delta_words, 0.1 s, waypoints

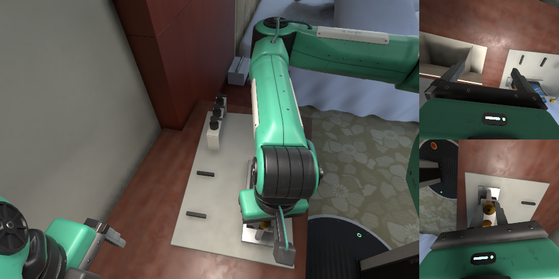R 84 472 148, 0 100 -1, -99 0 -11, 27. L -191 353 25, 0 100 0, 26 0 97, 110. Camera 1414, -6 78 63, 100 7 0

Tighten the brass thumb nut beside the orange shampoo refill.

R right 1 up 1 near 1 tipaway 0 open 10 L right 0 tipaway 0
